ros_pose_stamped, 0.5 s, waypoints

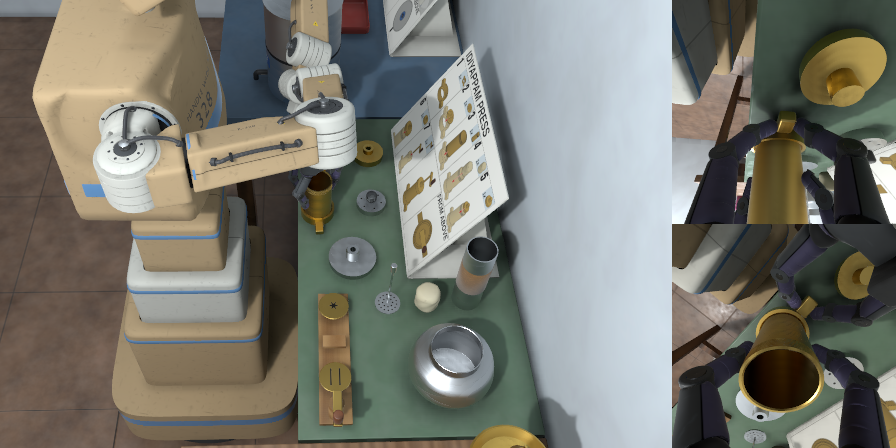R 303 -9 64, 0 0 -100, 74 67 0, 56, tips 0 -38 146, 0 34 146. L 296 40 16, 15 -49 -86, 95 30 0, 15, tips 0 18 146, 0 -14 146. Base. Camera 278 -942 1219, 4 59 -80, 100 -3 3
right_pose: {position: {x: 0.3035, y: -0.0088, z: 0.0644}, orientation: {x: -0.405, y: -0.914, z: 0.000, w: 0.000}}
right_gripper: {position: 0.0561}
right_thumb: {thumb_x: 0.0000, thumb_y: -0.0382, thumb_z: 0.1459}
right_index: {index_x: 0.0000, index_y: 0.0345, index_z: 0.1463}
left_pose: {position: {x: 0.2958, y: 0.0403, z: 0.0163}, orientation: {x: 0.571, y: 0.776, z: -0.158, w: 0.214}}
left_gripper: {position: 0.0155}
left_thumb: {thumb_x: 0.0000, thumb_y: 0.0179, thumb_z: 0.1460}
left_index: {index_x: 0.0000, index_y: -0.0142, index_z: 0.1459}
base: {forward: 0.0000, left: 0.0000, turn_left: 0.000}

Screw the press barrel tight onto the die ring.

right_pose: {position: {x: 0.3072, y: -0.0110, z: 0.1274}, orientation: {x: -0.400, y: -0.917, z: -0.002, w: -0.001}}
right_gripper: {position: 0.0695}
right_thumb: {thumb_x: 0.0000, thumb_y: -0.0435, thumb_z: 0.1458}
right_index: {index_x: 0.0000, index_y: 0.0424, index_z: 0.1463}
left_pose: {position: {x: 0.2935, y: 0.0694, z: 0.0625}, orientation: {x: 0.508, y: 0.829, z: -0.135, w: 0.193}}
left_gripper: {position: 0.0283}
left_thumb: {thumb_x: 0.0000, thumb_y: 0.0234, thumb_z: 0.1453}
left_index: {index_x: 0.0000, index_y: -0.0219, index_z: 0.1468}
base: {forward: 0.0002, left: 0.0001, turn_left: 0.000}
